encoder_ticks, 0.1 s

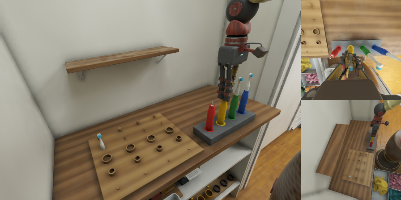R joints 2 -13 30 114 -1 50 8, 425 -16 170, 0 -1 -100, -18 -98 1, 11. Torso joints 183. Base. Camera 220 510 432, 70 -54 -47, -64 -76 -7
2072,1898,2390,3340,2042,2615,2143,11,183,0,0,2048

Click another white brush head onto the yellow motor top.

2072,1897,2389,3341,2041,2619,2143,0,183,0,0,2048
